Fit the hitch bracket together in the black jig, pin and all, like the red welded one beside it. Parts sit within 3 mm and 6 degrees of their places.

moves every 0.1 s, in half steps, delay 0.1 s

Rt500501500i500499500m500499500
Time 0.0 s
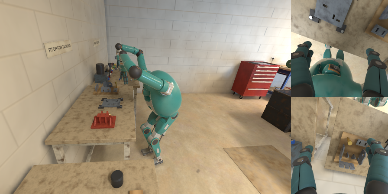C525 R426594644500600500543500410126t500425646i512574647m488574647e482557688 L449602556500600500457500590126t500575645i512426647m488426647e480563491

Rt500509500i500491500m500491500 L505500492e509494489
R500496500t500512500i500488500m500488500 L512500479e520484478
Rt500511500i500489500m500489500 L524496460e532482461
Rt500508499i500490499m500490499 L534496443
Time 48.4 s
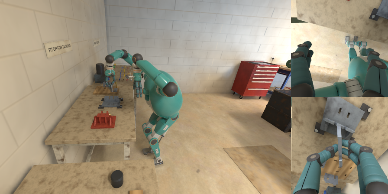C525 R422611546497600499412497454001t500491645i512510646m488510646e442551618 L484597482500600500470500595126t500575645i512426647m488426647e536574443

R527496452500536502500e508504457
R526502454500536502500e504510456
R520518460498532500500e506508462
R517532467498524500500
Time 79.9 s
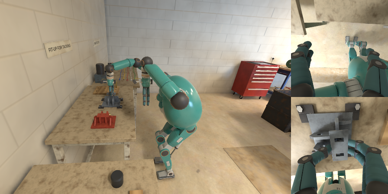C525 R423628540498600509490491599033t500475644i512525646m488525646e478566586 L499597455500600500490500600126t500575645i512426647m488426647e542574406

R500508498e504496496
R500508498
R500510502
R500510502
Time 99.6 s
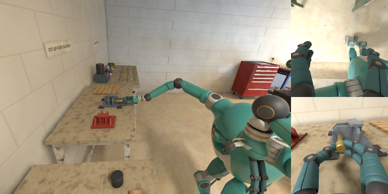C525 R450641528402517494494501600014t500486645i512517646m488516645e572594529 L575597327500600500489500599126t500575645i512426647m488426647e619574278

R490500499
R490500499
R490498499
R488498499
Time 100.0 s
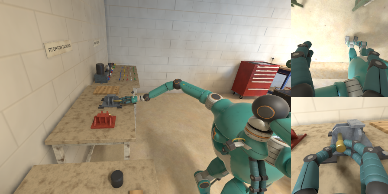C525 R447641527402517494494501600014t500486645i512517646m488516645e570595527 L575597327500600500489500599126t500575645i512426647m488426647e619574278

R488500499
R490500499
R490498499
R488498499
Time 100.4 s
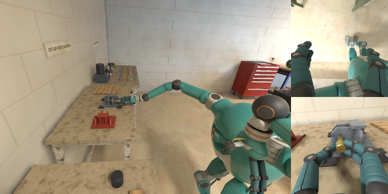C525 R445641527402517494494501600014t500486645i512517646m488516645e568596526 L575597327500600500489500599126t500575645i512426647m488426647e619574278

R488498499
R490500499
R490500499
R488498499
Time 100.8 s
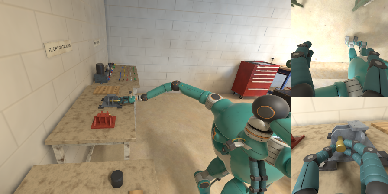C525 R442641527402517494494501600014t500486645i512517646m488516645e566598524 L575597327500600500489500599126t500575645i512426647m488426647e619574278

R488498499
R490498499
R490498497
R488498499
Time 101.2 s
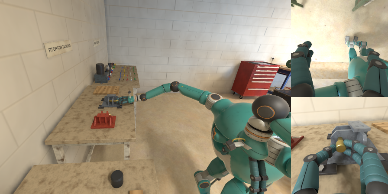C525 R440641527402517494494501600014t500486645i512517646m488516645e564599522 L575597327500600500489500599126t500575645i512426647m488426647e619574278

R488500499
R490500499
R490500499
R488498499
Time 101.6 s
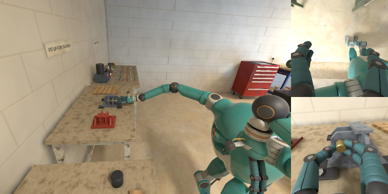C525 R437641527402517494494501600014t500486645i512517646m488516645e562601520 L575597327500600500489500599126t500575645i512426647m488426647e619574278

R488500499
R490500499
R490498497
hold
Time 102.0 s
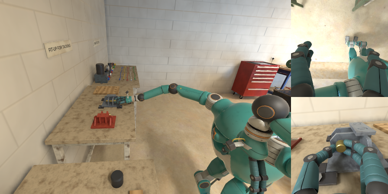C525 R435641526402517494494501600014t500486645i512517646m488516645e560603518 L575597327500600500489500599126t500575645i512426647m488426647e619574278

hold
hold
hold
R498500500t500522490i500479491m500482493
Rt500508497i500492497m500494498
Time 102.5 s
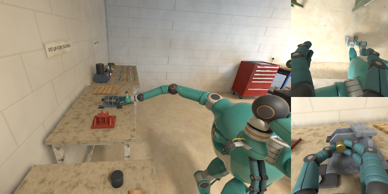C525 R434641526402517494494501600014t500485645i512517646m488516645e560603518 L575597327500600500489500599126t500575645i512426647m488426647e619574278

Rt500499500i500501500m500501500
Rt500498500i500502500m500502500
Rt500498500i500502500m500502500
hold
